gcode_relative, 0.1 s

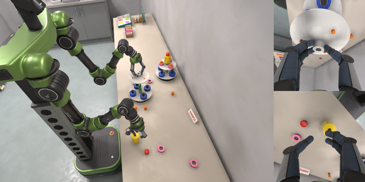R 444 -317 132, 0 0 -100, -68 73 0, 31, tips 0 -24 145, 12 24 146, -12 23 146. L 512 114 242, 8 -40 -91, 96 28 -4, 20, tips 0 19 144, 12 -20 146, -12 -18 146. Base. Camera 439 -803 1044, 3 68 -73, 99 -13 -7

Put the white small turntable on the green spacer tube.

T1 G91 G1 X0.0 Y0.0 Z0.0 A0.0 B0.0 C0.0 S30.5
T2 G91 G1 X0.4 Y-0.2 Z-10.1 A0.0 B0.0 C0.0 S5.3
